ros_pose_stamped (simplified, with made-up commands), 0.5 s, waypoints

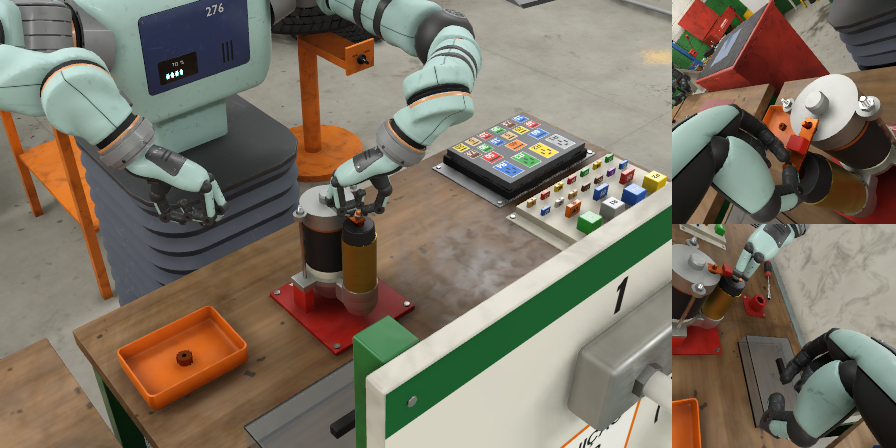R 446 -218 252, 0 0 -100, 76 65 0, 6, tips 14 26 91, 15 52 91, 5 37 62. L 488 -3 186, 0 0 -100, 54 84 -1, 1, tips 15 -28 90, 15 -49 92, 5 -36 56. Base. Camera 1133 -520 795, -64 48 -60, 62 79 -3
right_pose: {position: {x: 0.4460, y: -0.2181, z: 0.2524}, orientation: {x: -0.421, y: -0.907, z: -0.001, w: 0.000}}
right_gripper: {position: 0.0059}
right_thumb: {thumb_x: 0.0143, thumb_y: 0.0260, thumb_z: 0.0908}
right_index: {index_x: 0.0151, index_y: 0.0524, index_z: 0.0914}
right_middle: {middle_x: 0.0054, middle_y: 0.0367, middle_z: 0.0620}
left_pose: {position: {x: 0.4876, y: -0.0035, z: 0.1857}, orientation: {x: -0.282, y: -0.959, z: 0.003, w: 0.002}}
left_gripper: {position: 0.0014}
left_thumb: {thumb_x: 0.0147, thumb_y: -0.0284, thumb_z: 0.0904}
left_index: {index_x: 0.0154, index_y: -0.0486, index_z: 0.0918}
left_middle: {middle_x: 0.0052, middle_y: -0.0362, middle_z: 0.0561}
base: {forward: 0.0000, left: 0.0000, turn_left: 0.000}

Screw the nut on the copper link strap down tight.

right_pose: {position: {x: 0.4464, y: -0.2184, z: 0.2521}, orientation: {x: -0.421, y: -0.907, z: -0.001, w: 0.001}}
right_gripper: {position: 0.0062}
right_thumb: {thumb_x: 0.0139, thumb_y: 0.0262, thumb_z: 0.0909}
right_index: {index_x: 0.0154, index_y: 0.0522, index_z: 0.0919}
right_middle: {middle_x: 0.0054, middle_y: 0.0368, middle_z: 0.0613}
left_pose: {position: {x: 0.4885, y: -0.0032, z: 0.1859}, orientation: {x: -0.233, y: -0.973, z: -0.003, w: 0.002}}
left_gripper: {position: 0.0053}
left_thumb: {thumb_x: 0.0147, thumb_y: -0.0261, thumb_z: 0.0904}
left_index: {index_x: 0.0143, index_y: -0.0526, index_z: 0.0917}
left_middle: {middle_x: 0.0052, middle_y: -0.0362, middle_z: 0.0578}
